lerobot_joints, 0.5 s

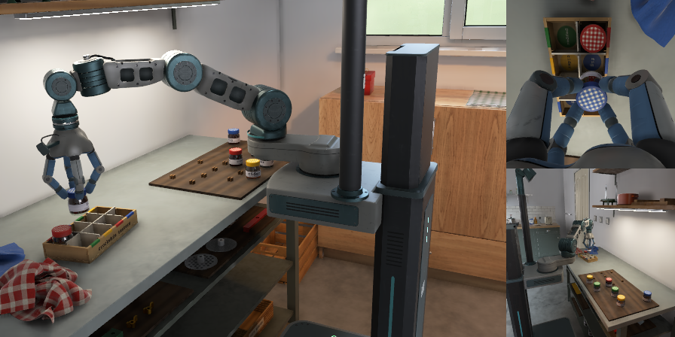R joints -6 -44 55 43 -1 82 86, 556 422 137, -1 -1 -100, 82 -57 0, 38, tips 0 -28 157, 30 0 157, 0 29 157, -28 0 156. Torso joints 573. Base. Camera -392 1319 592, 43 -84 -32, -90 -44 -3
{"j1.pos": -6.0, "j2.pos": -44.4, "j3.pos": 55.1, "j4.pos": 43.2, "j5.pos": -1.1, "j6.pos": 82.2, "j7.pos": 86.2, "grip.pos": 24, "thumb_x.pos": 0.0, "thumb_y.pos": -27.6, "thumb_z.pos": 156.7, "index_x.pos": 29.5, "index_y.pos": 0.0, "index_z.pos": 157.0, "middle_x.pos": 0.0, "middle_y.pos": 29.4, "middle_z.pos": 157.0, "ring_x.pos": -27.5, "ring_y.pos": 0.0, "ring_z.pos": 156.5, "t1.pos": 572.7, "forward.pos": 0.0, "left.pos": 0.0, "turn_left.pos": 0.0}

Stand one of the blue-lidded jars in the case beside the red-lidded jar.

{"j1.pos": -11.1, "j2.pos": -39.8, "j3.pos": 57.6, "j4.pos": 39.4, "j5.pos": -0.2, "j6.pos": 83.1, "j7.pos": 85.8, "grip.pos": 15, "thumb_x.pos": 0.0, "thumb_y.pos": -13.8, "thumb_z.pos": 151.0, "index_x.pos": 6.5, "index_y.pos": 1.0, "index_z.pos": 146.0, "middle_x.pos": -2.0, "middle_y.pos": 7.4, "middle_z.pos": 147.0, "ring_x.pos": -8.5, "ring_y.pos": 1.0, "ring_z.pos": 148.4, "t1.pos": 572.7, "forward.pos": 0.0, "left.pos": 0.0, "turn_left.pos": 0.0}
